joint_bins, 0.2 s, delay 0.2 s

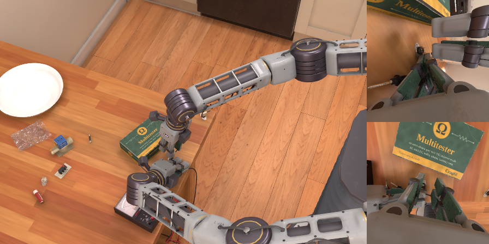R joints 72 -5 -75 46 -121 82 67, 695 88 61, 16 1 -99, -30 -95 -6, 27. L joints 73 30 -102 51 152 -69 168, 651 113 18, -18 -81 -56, -5 -56 83, 0. Torso joints 415. Camera 301 874 1429, 23 -53 -82, -92 -39 -1

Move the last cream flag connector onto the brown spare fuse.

130 130 129 131 129 131 129 0 128 128 128 128 128 128 128 0 128
